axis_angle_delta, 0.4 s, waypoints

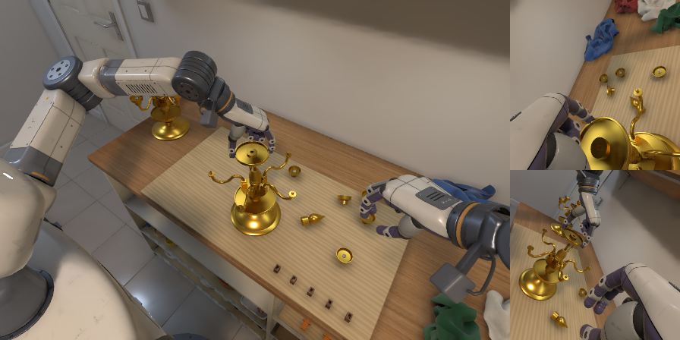R 457 -300 1194, 13 27 -95, 43 85 30, 19, tips 15 30 124, 24 64 126, 6 64 125, -10 40 66, -21 39 59. L 519 8 1138, 0 1 -100, -70 71 0, 53, tips 15 0 125, 15 -92 125, 6 -45 62, -10 -43 56, -22 -42 51. Base. Camera 132 -288 1603, 54 40 -74, 59 -81 -1

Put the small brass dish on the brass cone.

right position: -0.1 0.1 0.1; gripper: 1.9; thumb: 0.0 0.0 0.0; index: 0.0 0.0 0.0; middle: 0.0 0.0 0.0; ring: 0.0 0.0 -0.1; little: 0.0 0.0 0.0
left position: 0.0 -0.7 -0.7; rotation: -0.82 -0.55 0.16 0.3; gripper: 3.8; thumb: 0.0 -1.7 0.0; index: 0.1 1.6 0.1; middle: 0.0 0.0 0.0; ring: 0.0 0.0 0.0; little: 0.1 0.1 0.0
base: 0.0 0.0 0.0
